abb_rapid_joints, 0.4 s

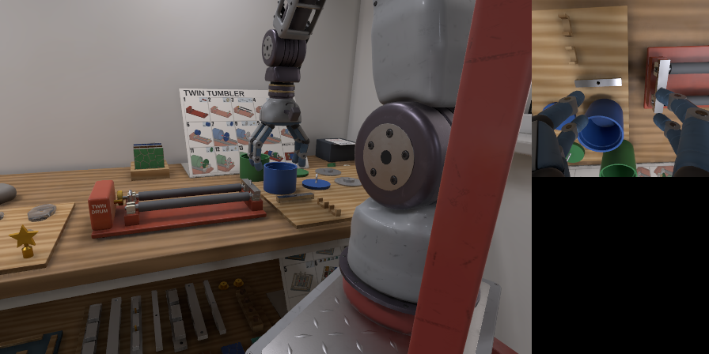R joints 27 10 129 0 39 -86, 648 -181 110, 3 -2 -100, 51 86 0, 92, tips 18 -54 147, 18 54 147, -18 54 147, -18 -54 147. Torso joints 382. Base. Camera 205 420 290, 60 -75 -28, -78 -63 3
MoveAbsJ [26.8,10.5,129.1,-0.4,38.6,-86.1], vmax, fine, tool0;
g_MoveTo 91.9;
Set_thumb [18.4,-54.0,146.6];
Set_index [18.4,53.9,147.1];
Set_middle [-18.4,53.8,146.6];
Set_ring [-18.4,-54.0,146.8];
Set_torso [382.1];
Set_base [0.0,0.0,0.0];

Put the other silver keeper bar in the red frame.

MoveAbsJ [32.0,12.0,130.7,-0.1,33.8,-92.4], vmax, fine, tool0;
g_MoveTo 116.3;
Set_thumb [18.4,-66.2,146.7];
Set_index [18.4,66.3,147.1];
Set_middle [-18.4,66.0,146.7];
Set_ring [-18.4,-66.5,146.9];
